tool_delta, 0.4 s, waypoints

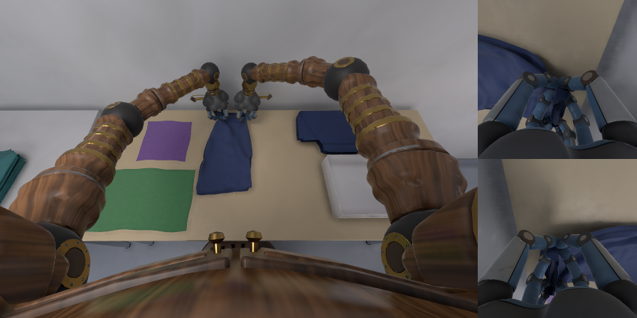R 36 837 703, -5 100 -1, -64 -4 -77, 9, tips 0 -13 174, 8 -2 171, -1 15 174, -13 0 174. L -107 834 705, 5 100 1, -76 4 65, 8, tips 0 14 173, 10 3 171, 0 -14 173, -15 1 173. Base. Camera 1704, 0 89 46, 100 0 0

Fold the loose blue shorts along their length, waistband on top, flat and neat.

R504502481499500500491t500518488i478502483m501469478r530499478 L502495479501500500492t500485490i476497482m500529479r528499480 B500500500
